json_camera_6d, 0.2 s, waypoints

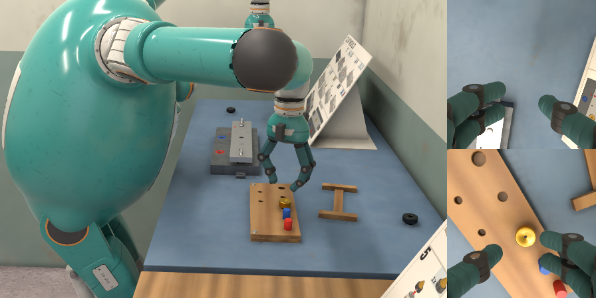R 128 64 1161, -2 93 36, 86 19 -47, 34, tips 0 -26 145, 12 25 146, -12 25 146. L 108 -266 1708, 0 94 35, 100 -2 6, 30, tips 0 24 145, 12 -22 147, -12 -22 147. Base. Camera 533, 2 -94 -34
{"right": {"position": [0.128, 0.064, 1.161], "rotation": [0.508, -0.301, 0.807, 0.861, 0.195, -0.469], "gripper": 0.034, "thumb": [0.000, -0.026, 0.145], "index": [0.012, 0.025, 0.146], "middle": [-0.012, 0.025, 0.146]}, "left": {"position": [0.108, -0.266, 1.708], "rotation": [-0.066, -0.344, 0.937, 0.998, -0.020, 0.062], "gripper": 0.030, "thumb": [0.000, 0.024, 0.145], "index": [0.012, -0.022, 0.147], "middle": [-0.012, -0.022, 0.147]}, "base": [0.000, 0.000, 0.000]}

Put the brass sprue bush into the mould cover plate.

{"right": {"position": [0.129, 0.081, 1.163], "rotation": [0.510, -0.297, 0.807, 0.860, 0.193, -0.472], "gripper": 0.034, "thumb": [0.000, -0.026, 0.145], "index": [0.012, 0.025, 0.146], "middle": [-0.012, 0.025, 0.146]}, "left": {"position": [0.108, -0.266, 1.709], "rotation": [-0.066, -0.345, 0.936, 0.998, -0.020, 0.063], "gripper": 0.030, "thumb": [0.000, 0.024, 0.146], "index": [0.012, -0.023, 0.147], "middle": [-0.012, -0.023, 0.147]}, "base": [0.000, 0.000, 0.000]}
